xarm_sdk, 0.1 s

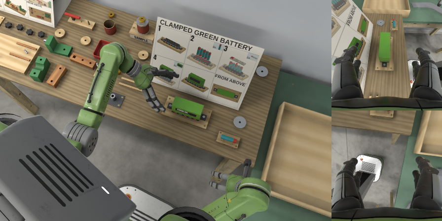R 337 -298 1003, 22 11 -97, 25 -97 -5, 126, tips 18 -74 147, 18 74 147, -18 74 147, -18 -74 147. L 536 63 1025, 8 -76 -64, -99 -11 0, 126, tips 18 74 147, 18 -74 147, -18 -74 147, -18 74 147. Base. Camera 105 -156 2087, 32 17 -93, 45 -89 -1
right.set_servo_cartesian([337.3, -297.8, 1003.5, -176.8, -14.1, 13.7])
right.set_gripper_position(850)
right.move_thumb(18.4, -73.8, 146.7)
right.move_index(18.4, 73.6, 146.7)
right.move_middle(-18.4, 73.6, 146.7)
right.move_ring(-18.4, -73.6, 146.7)
left.set_servo_cartesian([536.2, 62.7, 1024.6, 179.6, -49.9, -83.5])
left.set_gripper_position(850)
left.move_thumb(18.4, 73.9, 146.6)
left.move_index(18.4, -74.0, 146.6)
left.move_middle(-18.4, -74.0, 146.6)
left.move_ring(-18.4, 74.0, 146.6)
base.move(0.0, 0.0, 0.0)

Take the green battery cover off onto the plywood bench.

right.set_servo_cartesian([334.0, -296.9, 1005.1, -177.0, -14.2, 13.8])
left.set_servo_cartesian([532.9, 63.8, 1026.4, 180.0, -50.1, -83.7])
left.move_thumb(18.4, 74.0, 146.6)
left.move_index(18.4, -74.1, 146.5)
left.move_middle(-18.4, -74.1, 146.5)
left.move_ring(-18.4, 74.1, 146.5)
base.move(0.5, -0.3, 0.0)
